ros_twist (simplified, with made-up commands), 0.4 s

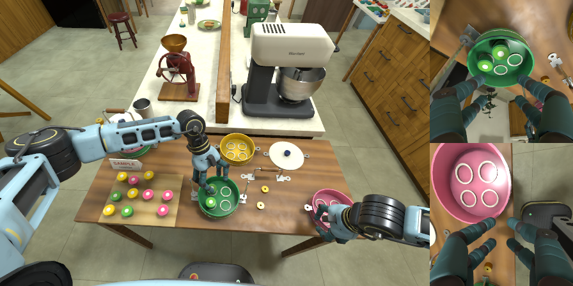R 292 -323 83, 17 -1 -98, -98 6 -17, 15, tips 19 -16 131, 19 16 131, -19 16 131, -19 -16 131. L 394 22 124, -30 -32 -90, 71 -70 0, 45, tips 19 30 131, 19 -31 131, -19 -30 131, -19 30 131. Base. Head 4 53. Camera 127 3 683, 60 4 -80, 6 -100 0

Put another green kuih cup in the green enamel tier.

right_twist: {linear: {x: 0.000, y: 0.000, z: 0.000}, angular: {x: 0.00, y: 0.00, z: 0.00}}
right_gripper: {position: 0.016}
right_thumb: {thumb_x: 0.000, thumb_y: 0.000, thumb_z: 0.000}
right_index: {index_x: 0.000, index_y: 0.000, index_z: 0.000}
right_middle: {middle_x: 0.000, middle_y: 0.000, middle_z: 0.000}
right_ring: {ring_x: 0.000, ring_y: 0.000, ring_z: 0.000}
left_twist: {linear: {x: -0.098, y: 0.112, z: 0.131}, angular: {x: 0.02, y: -0.02, z: -0.04}}
left_gripper: {position: 0.044}
left_thumb: {thumb_x: 0.000, thumb_y: 0.000, thumb_z: 0.000}
left_index: {index_x: 0.000, index_y: 0.000, index_z: 0.000}
left_middle: {middle_x: 0.000, middle_y: 0.000, middle_z: 0.000}
left_ring: {ring_x: 0.000, ring_y: 0.000, ring_z: 0.000}
cmd_vel: {linear: {x: 0.000, y: 0.000}, angular: {z: 0.000}}
head: {pan: 0.00, tilt: 0.00}
